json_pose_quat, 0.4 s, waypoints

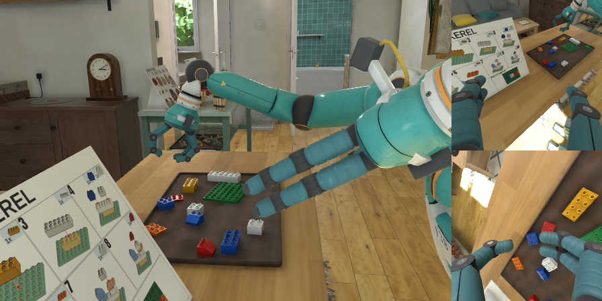R 540 -568 121, 40 0 -92, -89 -26 -39, 37, tips 0 -28 129, 12 26 130, -12 26 130. L 426 86 281, 42 -70 -58, -86 -51 -2, 126, tips 0 75 145, 12 -74 147, -12 -74 147. Base. Camera 590 458 423, -19 -94 -27, -98 20 -3
{"right": {"position": [0.540, -0.568, 0.121], "rotation": [0.125, -0.775, 0.597, -0.163], "gripper": 0.037, "thumb": [0.000, -0.028, 0.129], "index": [0.012, 0.026, 0.130], "middle": [-0.012, 0.026, 0.130]}, "left": {"position": [0.426, 0.086, 0.281], "rotation": [0.221, 0.769, -0.445, 0.403], "gripper": 0.126, "thumb": [0.000, 0.075, 0.145], "index": [0.012, -0.074, 0.147], "middle": [-0.012, -0.074, 0.147]}, "base": [0.000, 0.000, 0.000]}

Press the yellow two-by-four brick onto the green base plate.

{"right": {"position": [0.507, -0.617, 0.094], "rotation": [0.044, -0.671, 0.739, -0.045], "gripper": 0.042, "thumb": [0.000, -0.030, 0.130], "index": [0.012, 0.029, 0.130], "middle": [-0.012, 0.029, 0.130]}}
